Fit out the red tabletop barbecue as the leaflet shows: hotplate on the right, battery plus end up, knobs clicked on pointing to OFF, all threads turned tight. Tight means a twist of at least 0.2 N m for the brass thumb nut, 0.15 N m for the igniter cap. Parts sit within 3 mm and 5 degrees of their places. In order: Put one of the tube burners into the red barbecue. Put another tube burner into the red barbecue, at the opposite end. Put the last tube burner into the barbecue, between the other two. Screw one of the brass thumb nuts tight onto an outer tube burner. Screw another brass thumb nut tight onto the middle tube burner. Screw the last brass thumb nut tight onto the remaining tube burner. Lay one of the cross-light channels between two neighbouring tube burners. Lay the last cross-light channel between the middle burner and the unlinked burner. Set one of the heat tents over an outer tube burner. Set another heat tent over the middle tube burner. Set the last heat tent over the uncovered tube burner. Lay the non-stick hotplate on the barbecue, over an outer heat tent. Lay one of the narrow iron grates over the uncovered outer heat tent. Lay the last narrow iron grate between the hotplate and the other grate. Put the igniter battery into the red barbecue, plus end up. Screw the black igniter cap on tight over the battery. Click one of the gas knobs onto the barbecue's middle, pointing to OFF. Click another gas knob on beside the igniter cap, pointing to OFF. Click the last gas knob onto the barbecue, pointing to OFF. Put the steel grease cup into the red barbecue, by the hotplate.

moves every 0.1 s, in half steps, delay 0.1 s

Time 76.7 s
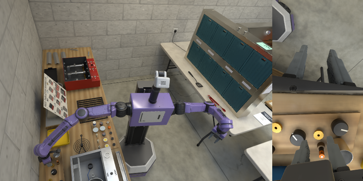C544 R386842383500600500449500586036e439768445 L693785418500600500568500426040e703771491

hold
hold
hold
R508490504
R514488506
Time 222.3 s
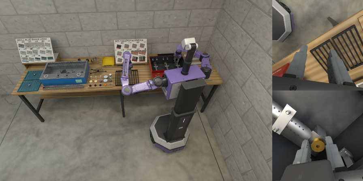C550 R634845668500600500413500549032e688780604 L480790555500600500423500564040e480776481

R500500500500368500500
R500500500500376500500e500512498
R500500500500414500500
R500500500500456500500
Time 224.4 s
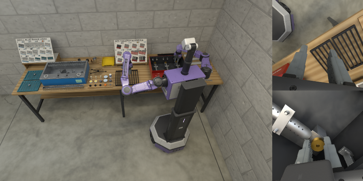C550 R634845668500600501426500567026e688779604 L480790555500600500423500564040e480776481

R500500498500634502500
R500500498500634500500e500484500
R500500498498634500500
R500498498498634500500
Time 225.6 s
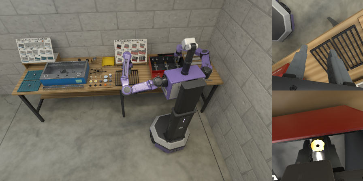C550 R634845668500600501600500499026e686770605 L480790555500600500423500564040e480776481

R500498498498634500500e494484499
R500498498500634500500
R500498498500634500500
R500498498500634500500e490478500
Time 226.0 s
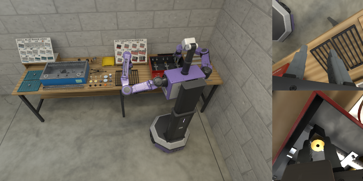C550 R634845668500600500568500427026e685767605 L480790555500600500423500564040e480776481

R500498498500626500500
R500498498500590500500
hold
hold
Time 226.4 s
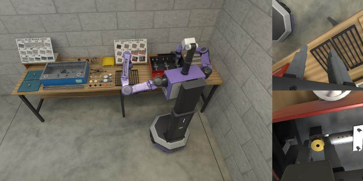C550 R634845668500600500501500400026e683763606 L480790555500600500423500564040e480776481

hold
hold
R500498498500500500510
R500498498500500500506
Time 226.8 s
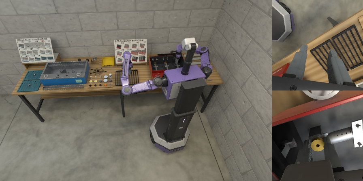C550 R634845668500600500495500400026e682762606 L480790555500600500423500564040e480776481

hold
hold
R500500502500474500500
R500500502500432500500e506514501
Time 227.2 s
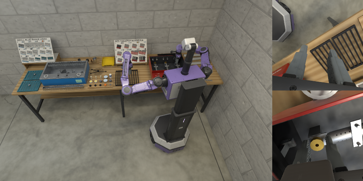C550 R634845668500600500495500400032e682762606 L480790555500600500423500564040e480776481

R500500500500392500500
R500500500500372500500e514526499
R500500500500368500500
R500502500500366500500e510526500
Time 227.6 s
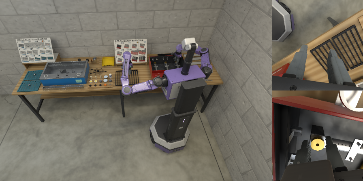C550 R634845668500600500554500416032e684765606 L480790555500600500423500564040e480776481

R500500500500366500500
R500500500500366500500e512524497
R500498500500366500500
R500500500500366500500
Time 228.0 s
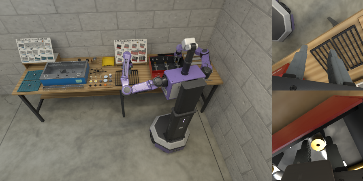C550 R634845668500600500598500480032e685769605 L480790555500600500423500564040e480776481

R500500500500366500500e503520497
R500500500500366500500
R502500500500366500500e506526499
R502500500500366500500
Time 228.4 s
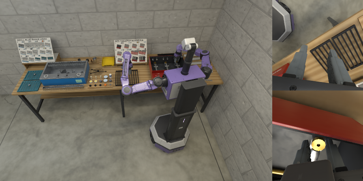C550 R634845668500600500582500557032e686772605 L480790555500600500423500564040e480776481

R502502500500366500500
R498500500502366500500e503516497
R500500500502366500500
R500500500502366500500e502520500
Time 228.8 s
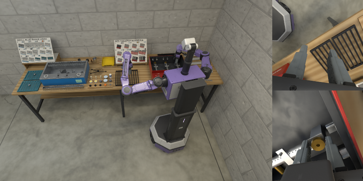C550 R634845668500600500516500599032e687775605 L480790555500600500423500564040e480776481

R500500500500366500500
R500500500500366500500e501518498
R500500500500366500500
R500502500500366500500e500518498
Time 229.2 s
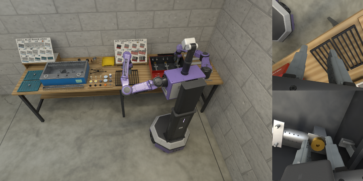C550 R634845668500600500440500580032e687778605 L480790555500600500423500564040e480776481

R500500500502366500500
R500500500502366500500e501520498
R500498500502366500500
R500500500500366500500
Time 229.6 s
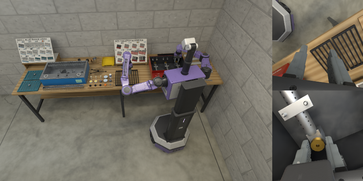C550 R634845668500600500401500512032e688781604 L480790555500600500423500564040e480776481

R500500500500390500500e500512498
R500500500500434500500
R500500500500474500500
R500500500
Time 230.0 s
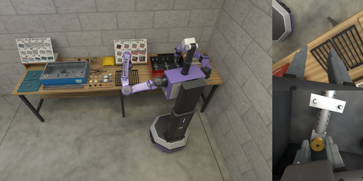C550 R634845668500600500411500455032e688783604 L480790555500600500423500564040e480776481

hold
hold
R500500500500500500489
hold
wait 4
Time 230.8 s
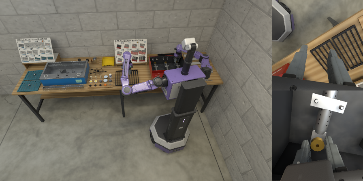C550 R634845668500600500411500454026e687783604 L480790555500600500423500564040e480776481

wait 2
R500500498500524500500
R500500498500566500500
R500500498500606500500e500490502
R500500498500628500500
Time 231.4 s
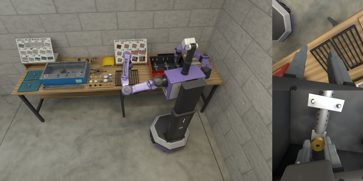C550 R634845668500600500406500466026e687783604 L480790555500600500423500564040e480776481

R500500498500634500500e499490502
R500500498500634500500
R500500498500634500500e500490500
R500498498500634502500
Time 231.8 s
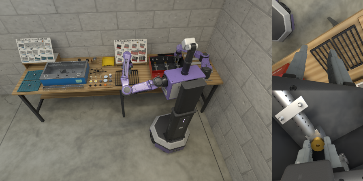C550 R634845668500600500409500542026e688780604 L480790555500600500423500564040e480776481

R500498498500634502500
R500498498499634502500e500484502
R500500498498634500500
R500500498498634500500
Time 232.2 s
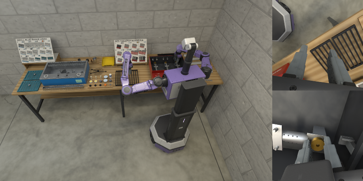C550 R634845668500600501467499594026e688777605 L480790555500600500423500564040e480776481

R500500498500634500500e497486503
R500500498500634500500
R500498498500634500500
R498500499500634500500e494482501
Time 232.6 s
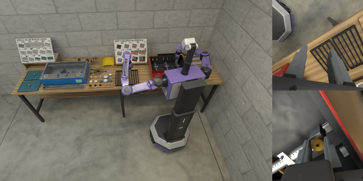C550 R634845668500600500545500589026e687775605 L480790555500600500423500564040e480776481

R498500499500634500500
R500500498500634500500e496486501
R500500498500634502500
R500498498500634502500
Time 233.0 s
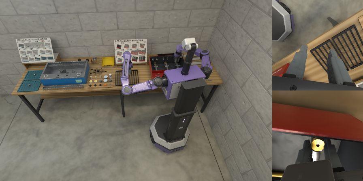C550 R634845668501600500596499529026e686771605 L480790555500600500423500564040e480776481

R500498498499634502500e494480501
R500498500498634500500
R500498500498634500500e490486502
R500498500500634500500
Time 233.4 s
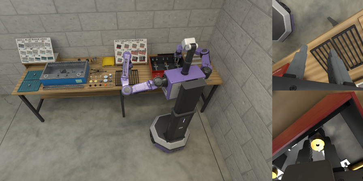C550 R634845668500600500587500451026e685768605 L480790555500600500423500564040e480776481

R500498500502634500500e492482502
R500498500502634500500
R500498500500610500500
R500498500500568500500
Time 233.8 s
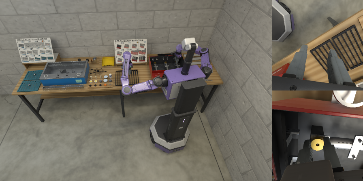C550 R634845668500600500525500403025e683765606 L480790555500600500423500564040e480776481

hold
hold
hold
hold
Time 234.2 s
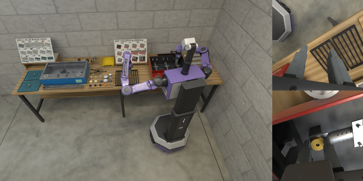C550 R634845668500600500496500400025e682763606 L480790555500600500423500564040e480776481

hold
R501498498
R501496498
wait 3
R501496498500500500510
R501496498500500500507
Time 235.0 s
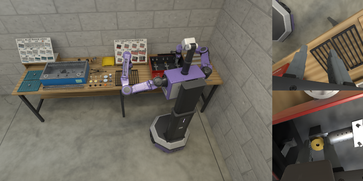C550 R634845668500600500496500400025e682763606 L480790555500600500423500564040e480776481

hold
hold
R500502500500476500500e504510501
R500502500500434500500
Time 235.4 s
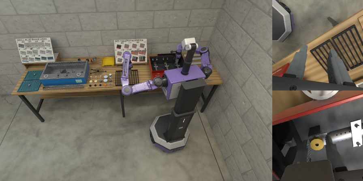C550 R634845668500600500496500400032e683762605 L480790555500600500423500564040e480776481

R500500500500394500500e509524502
R500500500500372500500
R500500500500366500500e510526500
R500500500500366500500
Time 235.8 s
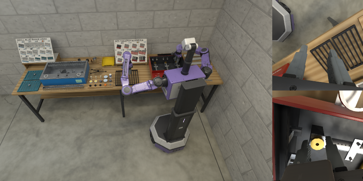C550 R634845668500600500554500416032e684765605 L480790555500600500423500564040e480776481

R502500500500366500500
R500500500500366500500e506522501
R500500500500366500500
R500500500500366500500
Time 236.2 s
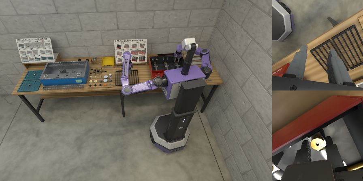C550 R634845668500600500598500481032e686769605 L480790555500600500423500564040e480776481

R502500500502366500500e506520499
R500500500502366500500
R500500500500366500500e505522497
R500500500500366500500
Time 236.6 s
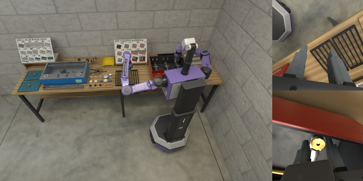C550 R634845668500600500582500557032e687772605 L480790555500600500423500564040e480776481

R500500500500366500500e502522500
R500500500500366500500
R500500500500366500500
R500500500502366500500e503518497
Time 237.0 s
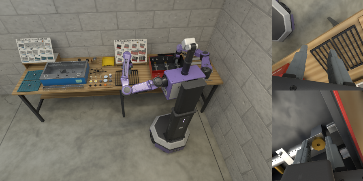C550 R634845668500600500515500599032e687776605 L480790555500600500423500564040e480776481

R500500500502366500500
R500500500500366500500
R500500500500366500500e500518498
R500500500500366500500
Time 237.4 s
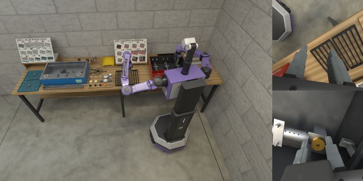C550 R634845668500600500439500580032e688778605 L480790555500600500424500564040e480776481

R500502500502366500500
R502500500502366500500e503518497
R500500500500366500500
R500500500500366500500
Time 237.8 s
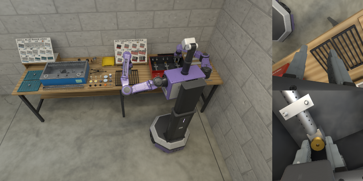C550 R634845668500600500401500511032e688781604 L480790555500600500423500564040e480776481

R500500500500390500500e500512498
R500500500500432500500
hold
hold
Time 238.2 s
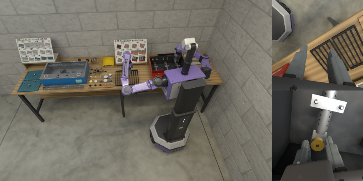C550 R634845668500600500411500454032e688783604 L480790555500600500423500564040e480776481

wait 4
R500502500
hold
hold
hold
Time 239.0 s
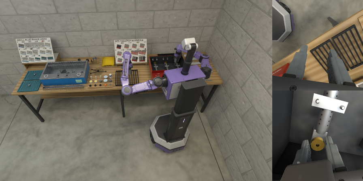C550 R634845668500600500412500453032e687784604 L480790555500600500423500564040e480776481

R500500500500500500489
hold
hold
hold
R500498498500508500500
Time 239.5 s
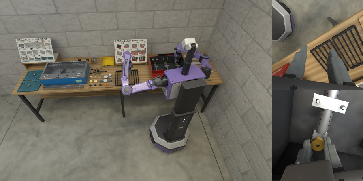C550 R634845668500600500412500453026e687784604 L480790555500600500423500564040e480776481

R500498498500544500500
R500498498500588500500e500492502
R500498498500620500500
R500498500500632500500
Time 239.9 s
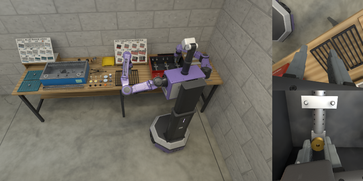C550 R634845668500600500401500483026e687783604 L480790555500600500423500564040e480776481

R500498500500634500500e499486502
R500498500500634500500
R500498500500634500500
R500498500500634500500e499484502
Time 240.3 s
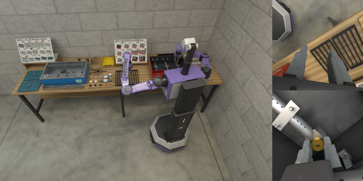C550 R634845668500600500419500559026e687780604 L480790555500600500423500564040e480776481

R500498498500634500500
R500498498500634500500e499488502
R500498498500634500500
R500498498500634500500e500486500
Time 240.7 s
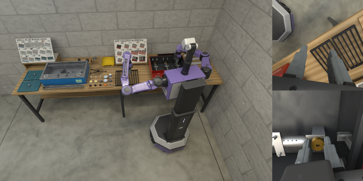C550 R634845668500600500486500599026e687777605 L480790555500600500423500564040e480776481

R500498498500634500500
R500498498500634500500e497486503
R500498498500634500500
R500498498500634500500e498484500
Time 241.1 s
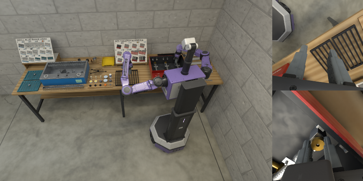C550 R634845668500600500562500579026e687774605 L480790555500600500423500564040e480776481

R500498498500634500500
R500498498500634500500e496484501
R500498498500636500500
R500498498500636500500
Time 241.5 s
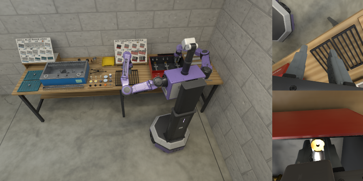C550 R634845668500600500600500510026e686771605 L480790555500600500423500564040e480776481

R500498498500634500500e494482501
R500498498500634500500
R500498498500634500500
R500498498500634502500e494476499
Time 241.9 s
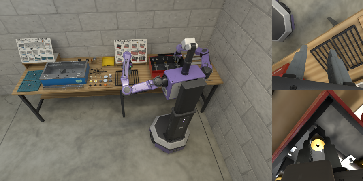C550 R634845668500600500576500435026e685768605 L480790555500600500424500564040e480776481

R500498498500634502500
R498498499500626500500e495484497
R498498499500590500500
hold
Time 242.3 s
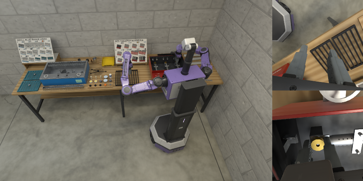C550 R634845668500600500508500400026e683764605 L480790555500600500423500564040e480776481

hold
hold
hold
R498498499500500500510
R498498499500500500506
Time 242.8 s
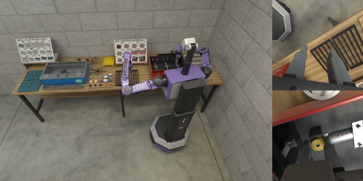C550 R634845668500600500496500400026e683764606 L480790555500600500423500564040e480776481

hold
hold
R502502500500476500500
R502500500500432500500
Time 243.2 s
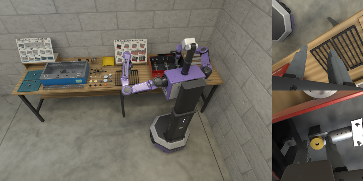C550 R633845668500600500496500400032e683763606 L480790555500600500423500564040e480776481

R502500500500392500500e510516500
R500498500500372500500
R500500500500366500500e512526499
R500500500500366500500
